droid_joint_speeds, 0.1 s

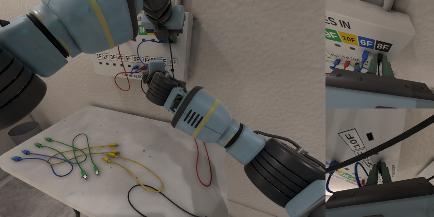R joints 114 -1 -62 66 -5 -51 -26, 785 62 1061, 98 21 -1, -1 0 -100, 12. L joints 146 2 -76 46 68 -63 -150, 764 -9 1174, 81 -27 -52, -31 -95 0, 14. Torso joints 282. Base. Head 2 31. Camera 238 4 1207, 86 3 -51, 3 -100 0

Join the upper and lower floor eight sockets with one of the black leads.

[0.00, -0.01, 0.00, -0.03, 0.00, 0.02, 0.00, 1.00, 0.00, 0.01, 0.00, 0.02, 0.00, -0.01, 0.01, 1.00, 0.000, 0.000, 0.000, 0.00, 0.00, 0.00]
